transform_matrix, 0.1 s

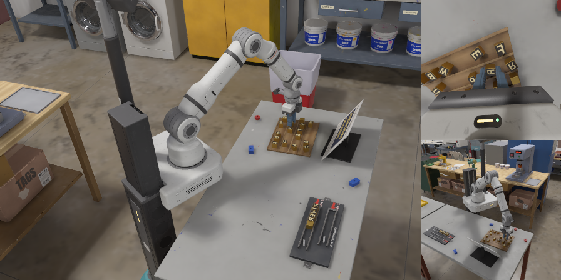R 643 -19 32, 0 0 -100, 96 27 0, 22. Base. Camera -589 -1168 1244, 44 66 -61, 79 -60 -9
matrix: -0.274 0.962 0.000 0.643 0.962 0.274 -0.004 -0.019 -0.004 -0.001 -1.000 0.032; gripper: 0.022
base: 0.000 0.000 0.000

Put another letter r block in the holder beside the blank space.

matrix: -0.274 0.962 0.001 0.643 0.962 0.274 -0.004 -0.018 -0.004 0.000 -1.000 0.035; gripper: 0.011
